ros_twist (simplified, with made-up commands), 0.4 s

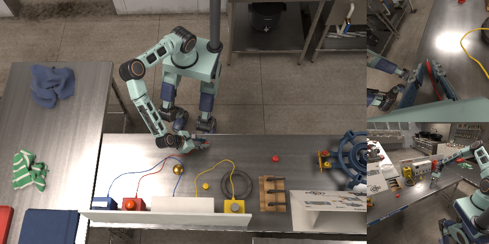R 418 226 26, -45 51 -74, 75 66 0, 27. Base. Camera 1092 478 1758, -39 -20 -90, -32 94 -7

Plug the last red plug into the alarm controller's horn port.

twist: {linear: {x: 0.000, y: 0.001, z: -0.009}, angular: {x: 0.00, y: 0.00, z: 0.00}}
gripper: {position: 0.027}
cmd_vel: {linear: {x: 0.000, y: 0.000}, angular: {z: 0.000}}
